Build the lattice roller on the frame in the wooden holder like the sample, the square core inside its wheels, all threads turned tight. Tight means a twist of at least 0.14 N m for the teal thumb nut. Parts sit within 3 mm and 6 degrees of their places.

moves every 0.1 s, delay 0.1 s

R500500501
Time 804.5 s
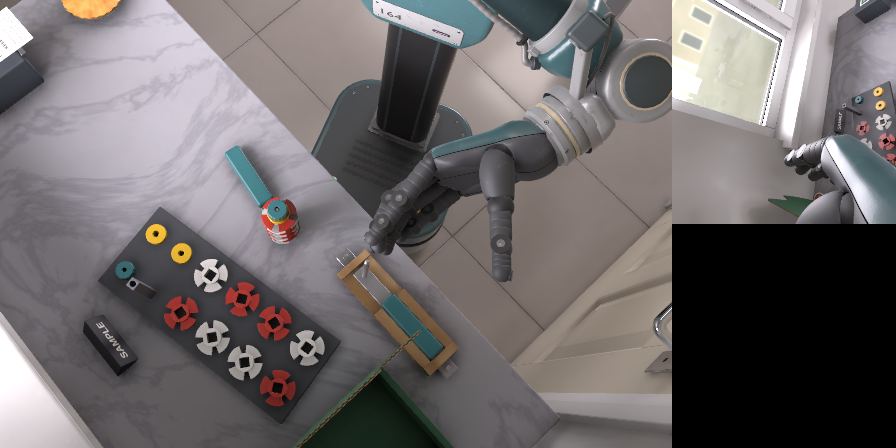C575 R521633281463500407416543534096t515488623i521606624m504606625r487607622l472604602e498603358

Rm500498500
Ri498500500m500481499r500489501l500498501
Ri496500500m500456485r500458494l502476507
Ri495500500m502445462r502437467l506446496
Rm502459456r503450448l507439468
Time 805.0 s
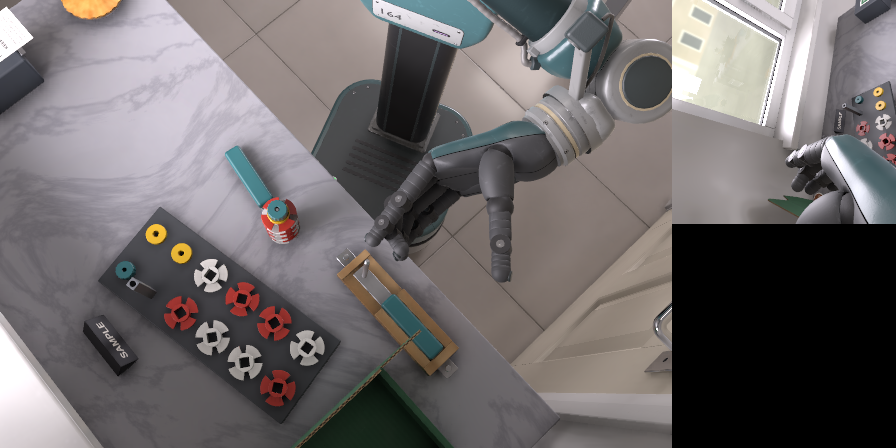C575 R521633281463500407416543534080t515488623i517606624m504561609r488562613l474576609e498603358

Ri498500500m502483469l505462455
Rl501489465
Rm500499494l500500486
Ri500499500m500500496r500500495l500501494
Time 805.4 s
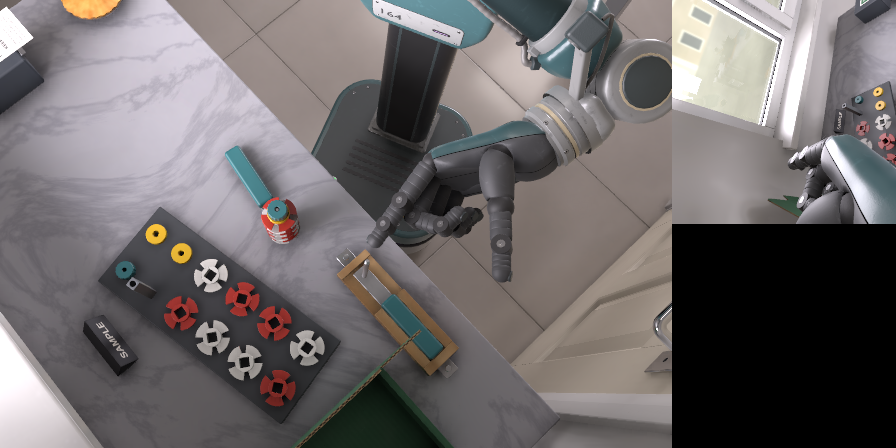C575 R521633281463500407416543534071t515488623i515605624m506544577r490540571l478538563e498603358

R496501503501499501500t500506501i500494501e493501498
R489504505502498502500t500511501i500489501e481502494
R480511507505495503500t500512501i500486498e464505490
R472519510508492503500t500511499i500486492e450510488
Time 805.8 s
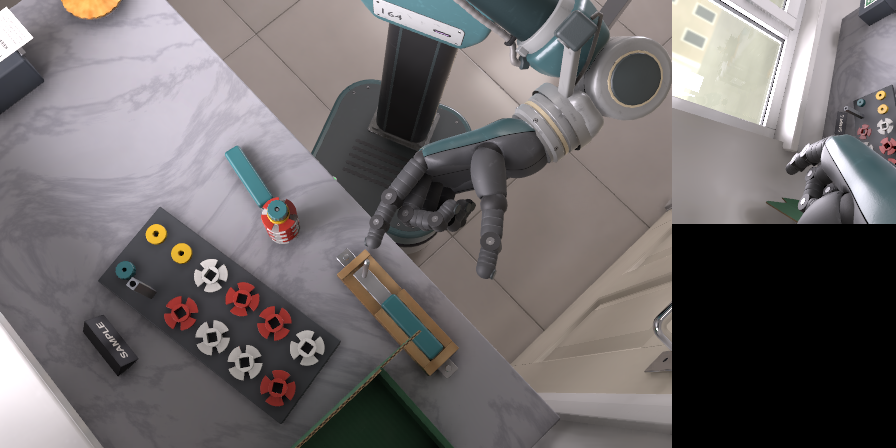C575 R517635282466502406414539532055t515498624i516593625m506544575r490540566l478539560e490604356

R466526511511489503500t500511493i500487484e445509495
R464529512513488503500t500512485i500489485e452500511
R464530512514488503500t501510484i500497492e456498518
R466531512515488502500t500505491i501496497e451507512
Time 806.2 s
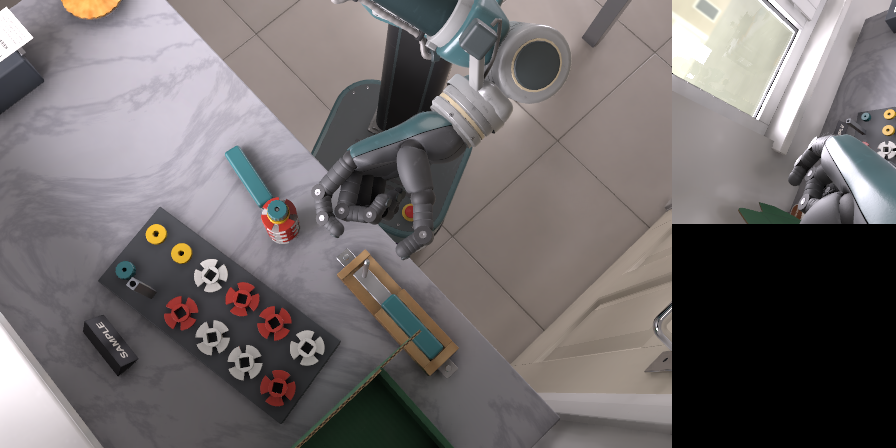C575 R503647286482518403408530523032t516513611i516578608m506544575r490540566l478539560e470605359

R465532509516489502500t500505495e448515507
R465532507516490503500t500504500i501496499m500500499r500501499l500500499
R466530507516490504500t500502498i500499500
R468529508515489504500t500501499
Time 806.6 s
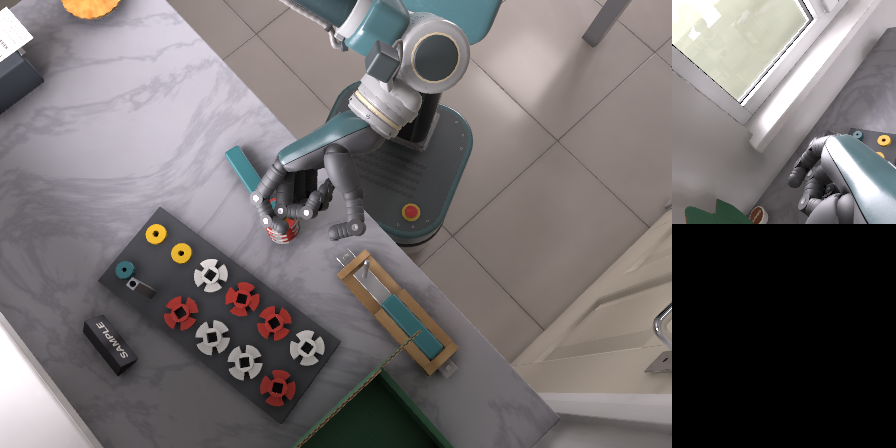C575 R488661289495539408404522514026t516518608i517575607m506544574r490540566l478539559e449612363

R468528508515489504500
R469528508515489504500r500500501
R470526507515489504500
R471525507514489505500
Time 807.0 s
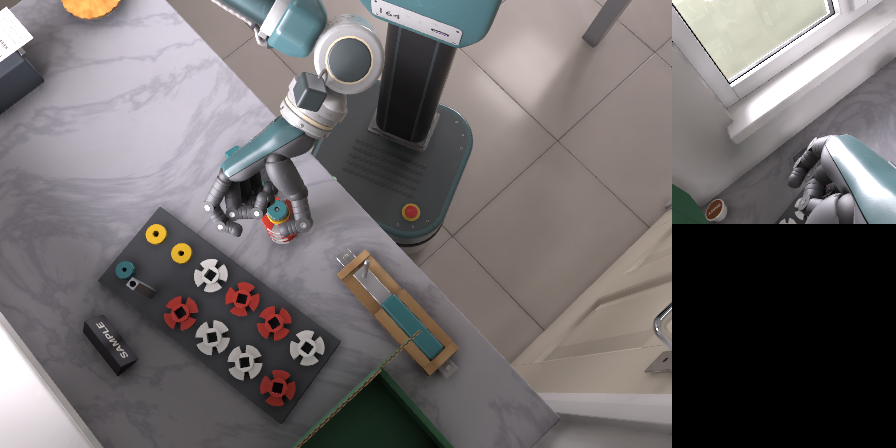C575 R477672292505556417401516504026t516518606i516575607m506544574r490541566l478539559e437617369

R472524506514488506500e472518525
R473524506514488506500e476517525
R473522505513488506500e478518524
R474523505512487507500e479519522
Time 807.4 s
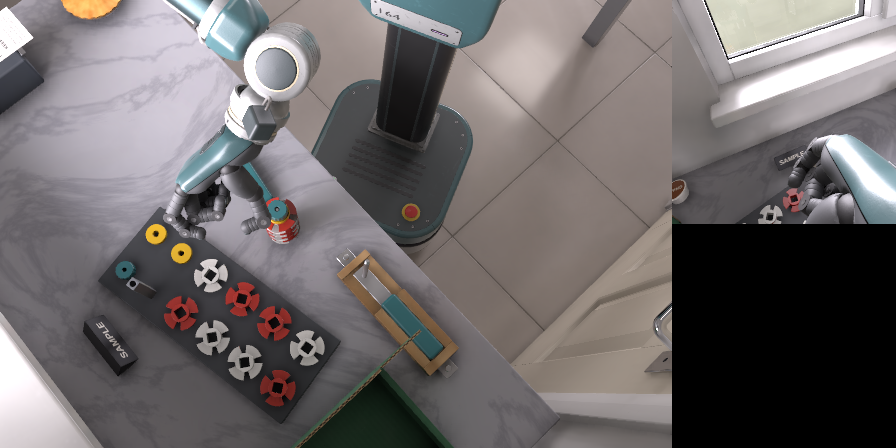C575 R465683295514572432401509490026t516518606i516575607m506544574r490541566l478539559e425625379

R475524505511488507500
R477525506510490507500
R482521505507493506500
R489516504504496504500
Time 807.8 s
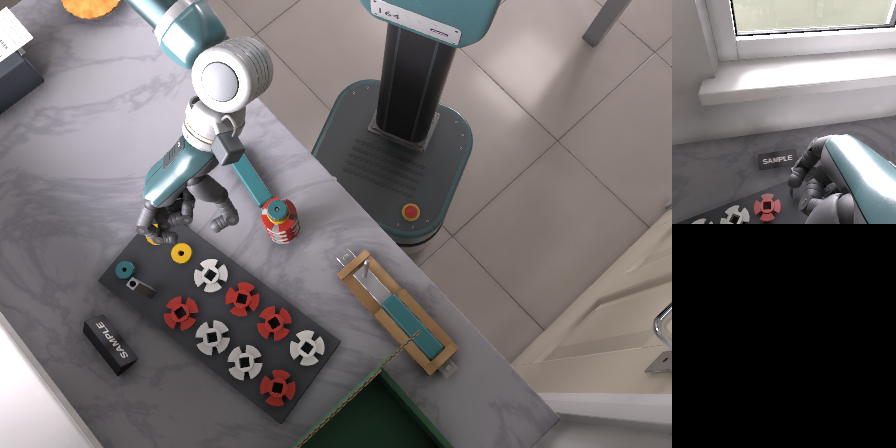C575 R453695298516583447403502474026t516518606i516575607m506544574r490541566l478539559e416634388

R495510502502499503500e495510500
hold
hold
hold
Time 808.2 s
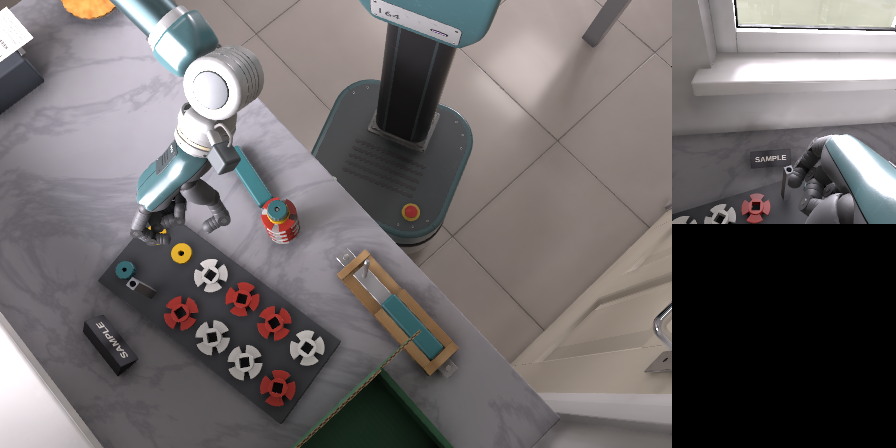C575 R452697298514585449404500473026t516518606i516575607m506544574r490541566l478539559e415636388

hold
hold
R502499501
R503499501
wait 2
R501499501
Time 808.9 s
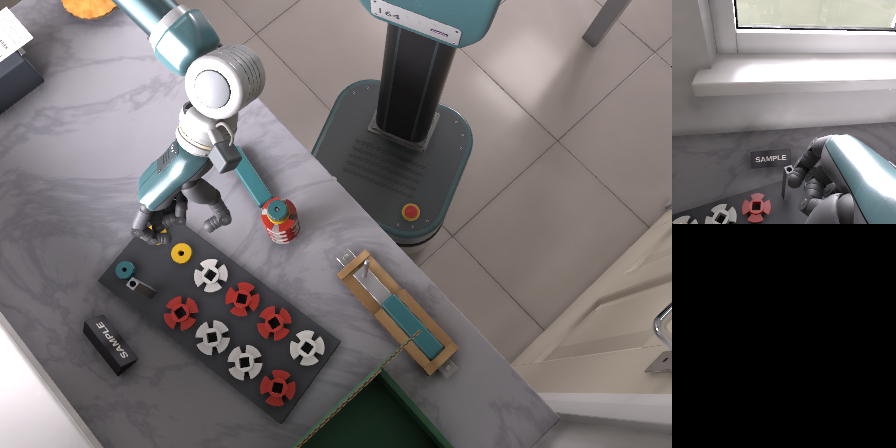C575 R452697298514585449404500473026t516518606i516575607m506544574r490541566l478539559e415636387

R499499502501501500500
R496501504
R492509507501503501500
R487520509502504501500e489522504
R482530512504504501500e486530506
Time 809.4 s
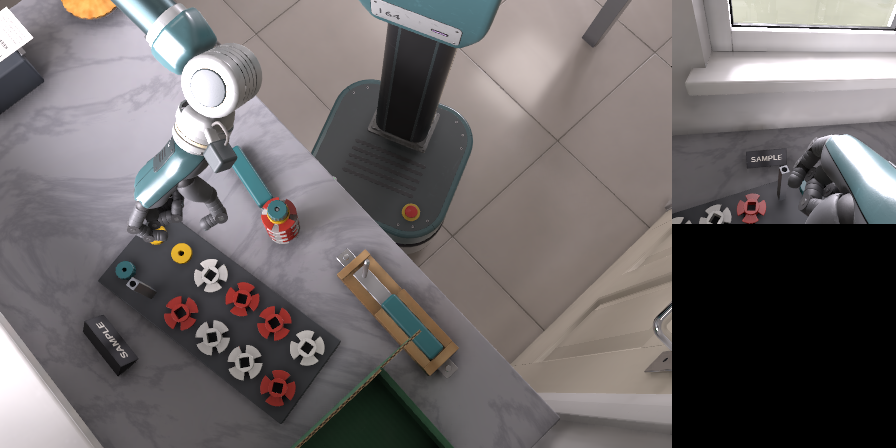C575 R449700300512586450403500476026t516518606i516575607m506544574r490541566l478539559e413639389

R478536514505503501500e484536511
R475537516505502501500e485534518
R474536518505500501500e486537525
R474533518503498501500e489533531
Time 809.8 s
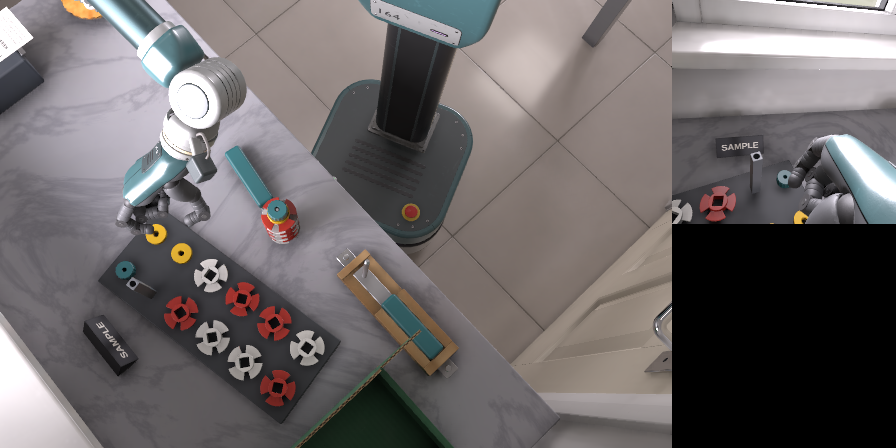C575 R439714306510589455402501479026t516518606i516575607m506544574r490541566l478539559e407654395

R476530518502495501500e492532535
R483528512501495501500e495527526
R490527506501497501500e497519513
R497522500
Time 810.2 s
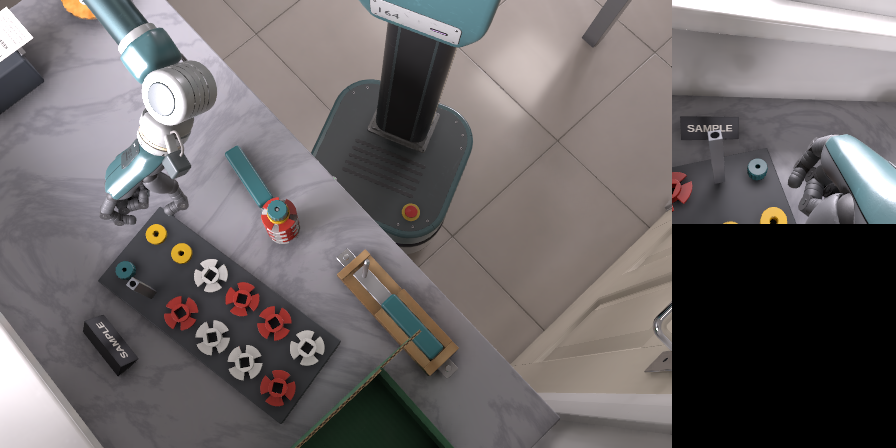C575 R430727312512590459403500474026t516518606i516575607m506544574r490541566l478539559e405664405

R500515498500499500500
hold
R501502501
hold
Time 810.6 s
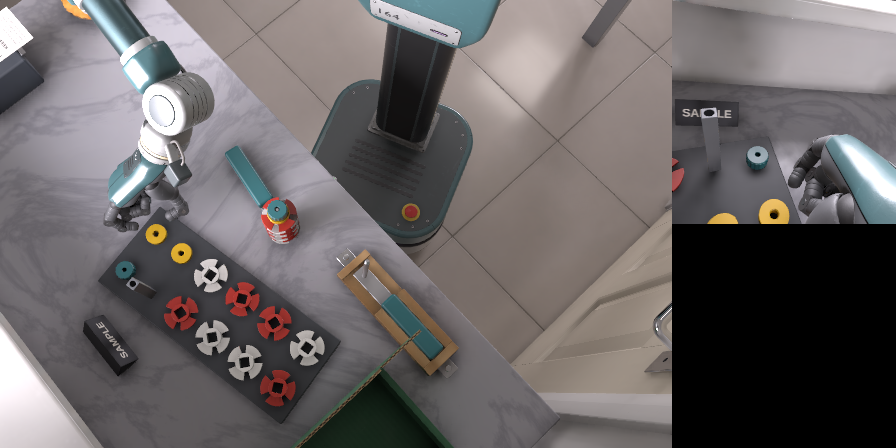C575 R429733311512591459404500473026t516518606i516575607m506544574r490541566l478539559e405666404

hold
Rt501503500i500498500
R502501499t500502500r500500499
R502503497t501506499i501494499m500500498r500500497l501501498
R502504496t500499500i500499500m500500501r500499500l501500500
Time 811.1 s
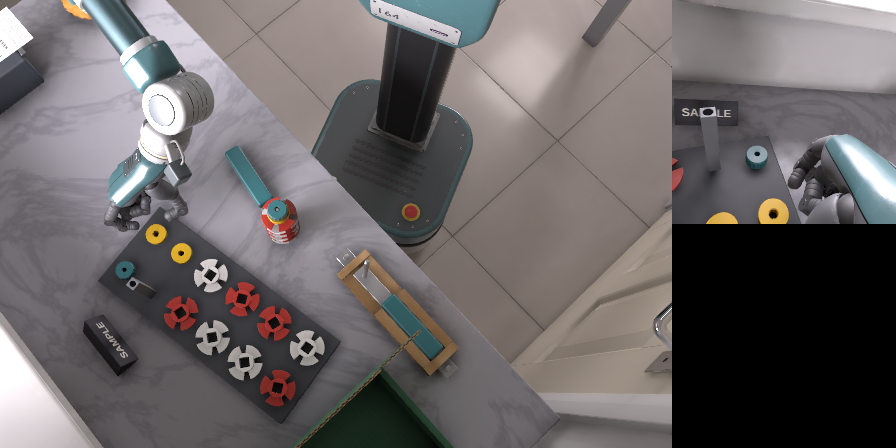C575 R429733311512591459404501473023t516520606i516573607m506544574r490541566l478539559e405666404

R502504497t500503499i500496499m500500499r500500499l501500500
R501504498t500499501i500502501m500500501r500500501l500500502
R501504498l500500501
R502505498
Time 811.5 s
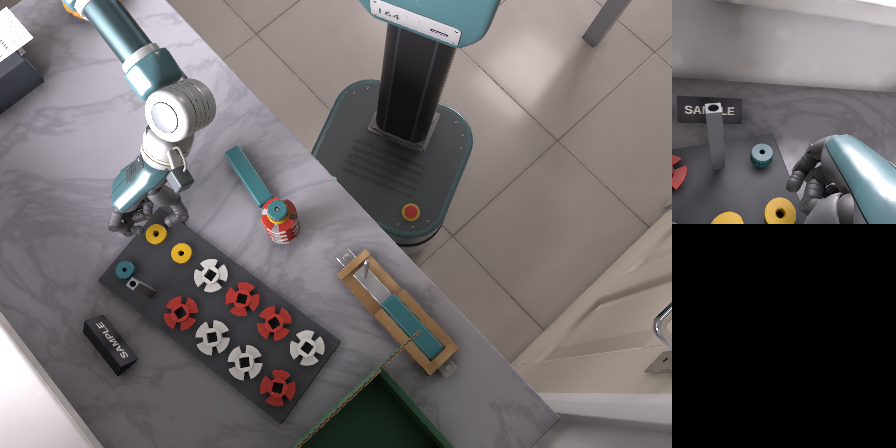C575 R429736310512590459404500473020t516522606i517571607m506544573r490540565l479539559e405666401

R502505499t500499500
R502505500
R501505501
R501505501
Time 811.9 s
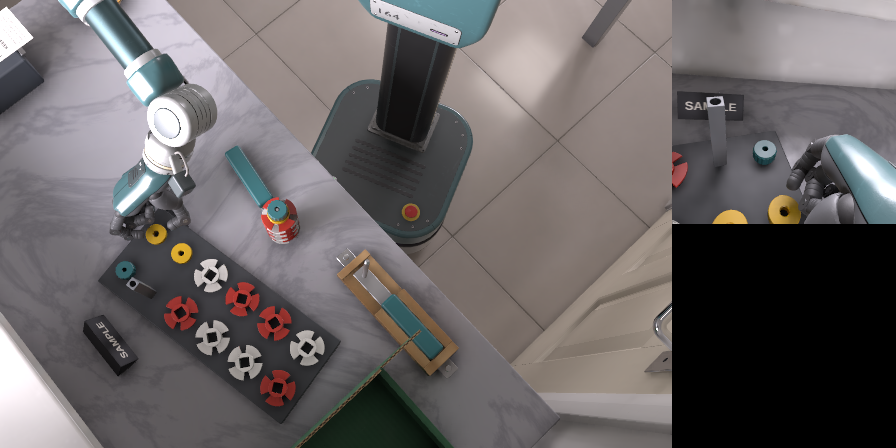C575 R430738309512591459404501473022t517521607i517572608m506544574r490540566l479539560e405667400

R501504500e499505502
R501504500e500509501
R501504501
R501504501
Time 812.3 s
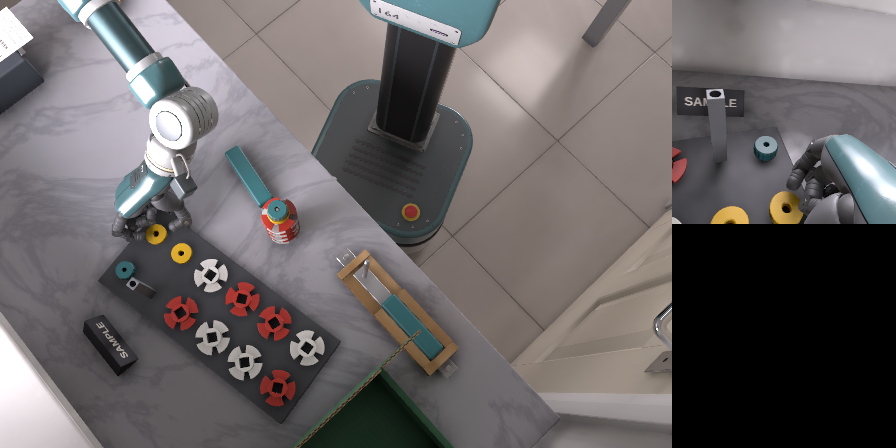C575 R429740309512591459404501473022t517521607i517572608m506544574r490540566l479539560e405669400

R501504501
R501505500
R502499500
R502498501i499501501
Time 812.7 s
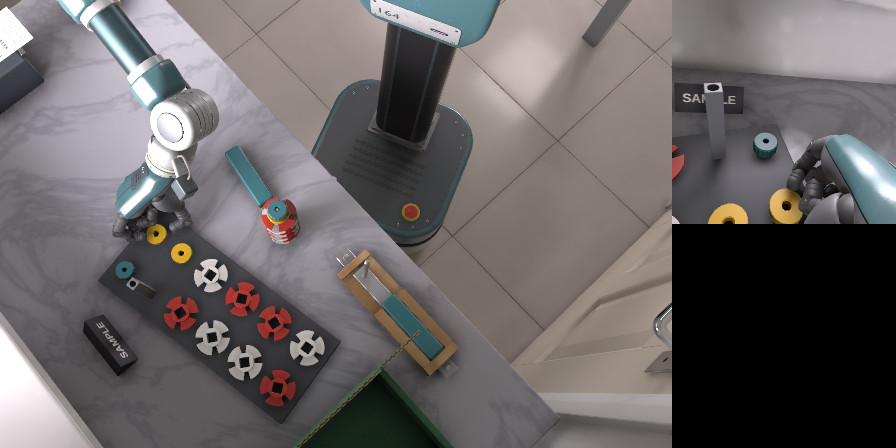C575 R429741309512590459404500473021t517521607i517572607m506544574r490540566l479539560e405670400

hold
hold
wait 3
R501500499t500504500i500497500
R501500498t501505500i501495500
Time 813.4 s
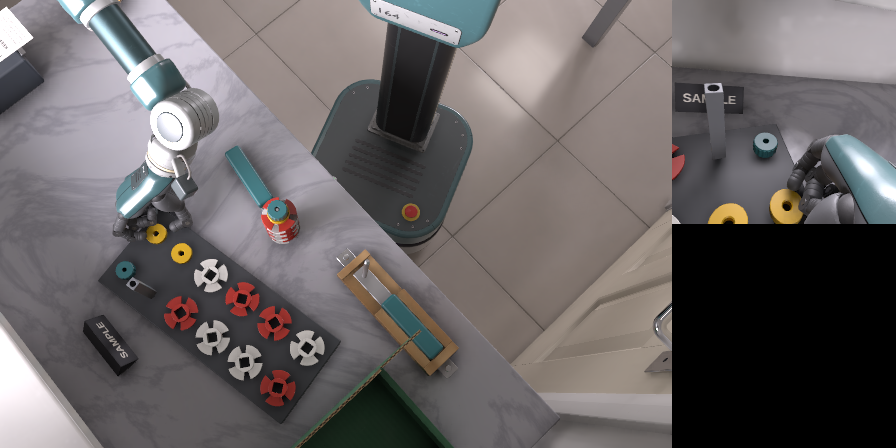C575 R429741309512590459404500473022t517521607i517572608m506544574r490540566l479539560e405670400

hold
Ri500495500
Rt500502500i500497500
hold
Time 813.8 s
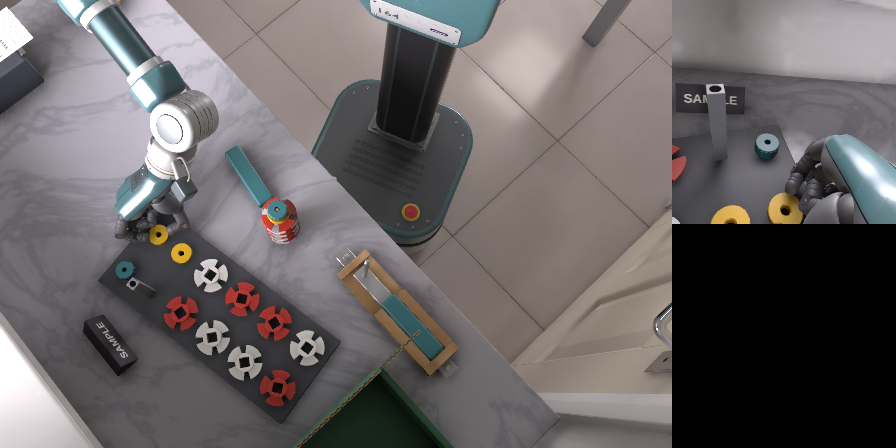C575 R429741309512591459404500473014t518526607i517566608m506544574r490540566l479539560e405670400

Rt500503500i500499500
R501498500t500500499i501497499
R502492500i500499500
R503483500t500500499i500499500
R508473497496501499500t500503499i500497499m500500498r500500499l500500498
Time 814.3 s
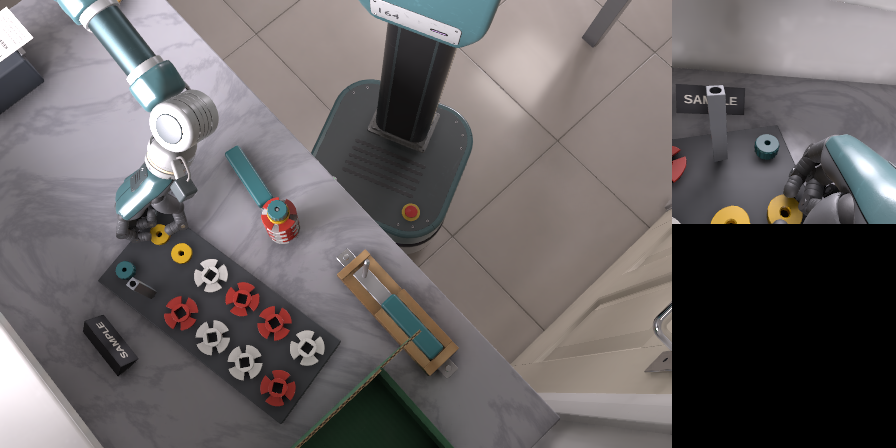C575 R430739308512591459404501473011t517528606i518564607m506544574r490540566l479539560e405669400

R515467493492501498500t500500501i500499500m500500501r500500501l500500499
R524465489487501497500t500500501i500501501m500500501r500500501l500500501
R531465486485501496500i500502501l500500501
R536467484484501496500e501493483
